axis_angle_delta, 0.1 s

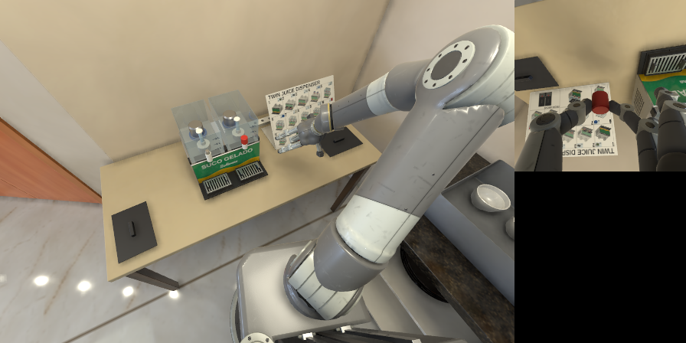R 618 -138 229, 47 8 -88, -10 99 4, 23, tips 0 -24 175, 30 100 175, 0 22 178, -30 99 175. Base. Camera 11 147 921, 56 -8 -82, -15 -99 0

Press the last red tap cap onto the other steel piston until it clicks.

position: -0.6 5.1 1.6; rotation: 0.22 0.08 0.97 2.4; gripper: 0.8; thumb: 0.0 2.5 -1.1; index: 0.0 0.0 0.0; middle: 0.0 -3.9 -1.9; ring: 0.0 0.0 0.0
base: 0.0 0.0 0.0
